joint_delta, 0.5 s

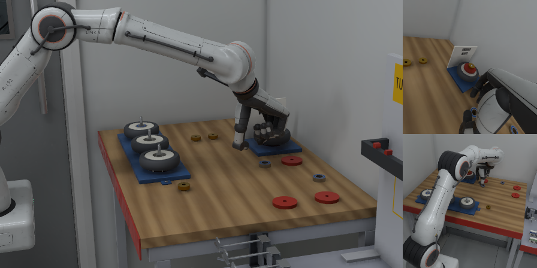R joints 15 34 74 20 63 -77, 759 -55 44, -7 10 -99, 87 49 -1, 22, tips 24 36 154, 24 97 157, 9 62 105, -14 57 94, -31 55 84. Torso joints 383. Base. Camera 219 -1579 590, 24 92 -30, 97 -26 -2

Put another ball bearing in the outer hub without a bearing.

R518557419487535486500t500500500m500500500r500500500l500500500
